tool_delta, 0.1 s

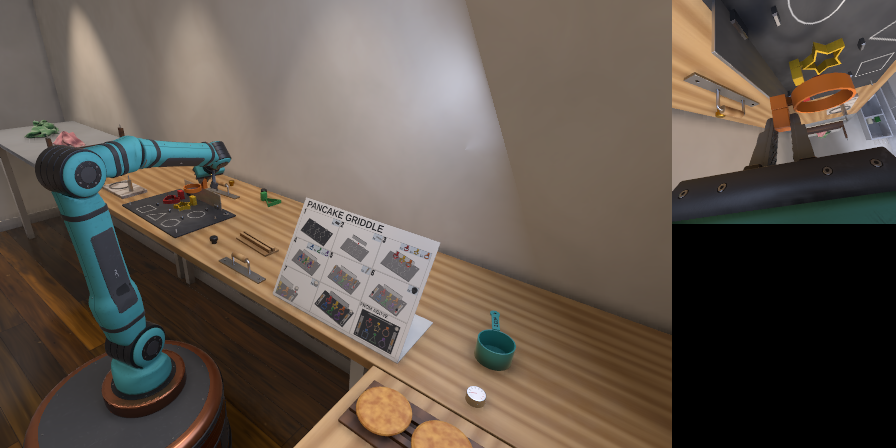R -540 562 1566, -48 65 58, -77 1 -64, 17. Base. Camera 695, 1 43 90, 100 -3 0

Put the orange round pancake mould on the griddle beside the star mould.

R559516504486501490483 B500500500
